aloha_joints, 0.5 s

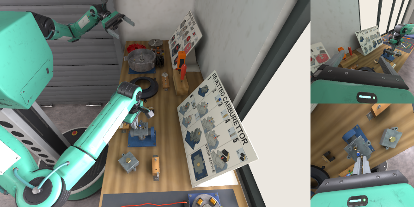R joints 72 31 -77 100 -105 96 87, 571 -106 127, 0 -1 -100, -34 -94 1, 6. L joints -18 57 38 138 -93 47 -21, 475 350 360, 80 -55 -23, -59 -77 -22, 110. Torso joints 655. Base. Camera 694 -529 764, -4 66 -75, 100 6 0
[-0.319, 0.989, 0.664, 2.403, -1.625, 0.818, -0.367, 1.00, 1.249, 0.537, -1.351, 1.751, -1.837, 1.671, 1.521, 0.05, 0.655, 0.000, 0.000, 0.000]

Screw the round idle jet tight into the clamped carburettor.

[-0.320, 0.989, 0.664, 2.403, -1.625, 0.818, -0.368, 1.00, 1.214, 0.519, -1.303, 1.739, -1.864, 1.703, 2.075, 0.00, 0.655, 0.000, 0.000, 0.000]
